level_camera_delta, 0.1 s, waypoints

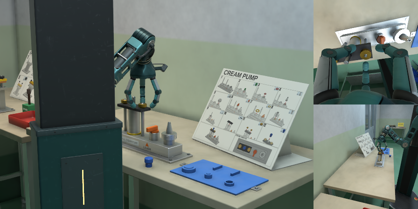R -49 381 1731, 0 100 0, 5 0 -100, 57, tips 0 -37 152, 31 18 152, -32 19 152. Base. Camera 1397, 0 22 98, 100 0 0

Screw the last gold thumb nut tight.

R501500500500500500487t500507500i494497500m506497500 B500500500
